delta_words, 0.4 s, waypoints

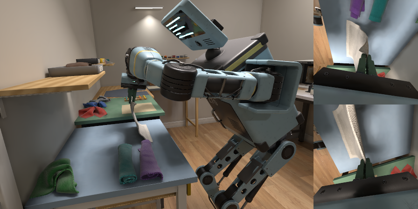R -158 200 995, -16 99 -6, -97 -17 -19, 3. L -129 193 838, -21 96 21, -97 -17 -19, 4. Base. Camera 1162, -1 25 97, 100 5 0

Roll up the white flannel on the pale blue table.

R left 32 up 1 near 7 tipleft 2 close 3 L left 32 up 1 near 6 tipleft 3 close 4 B500500500
